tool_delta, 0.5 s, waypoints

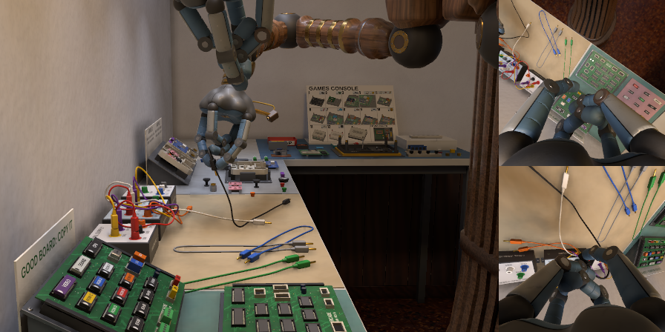R -78 227 1292, -22 91 -36, -48 -42 -77, 0, tips 0 20 148, 15 0 177, 0 -24 107, -12 2 175. L -11 17 811, 21 93 30, 97 -15 -19, 0, tips 0 -20 150, 20 0 179, 0 24 107, -20 0 179. Base. Camera 383, 0 18 98, 100 0 0

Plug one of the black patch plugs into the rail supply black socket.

R497672574460484522500t500506493i487501493m500498506r511499494 L499500500500500500500t500494491i501500500m500501506r500500499 B500500500
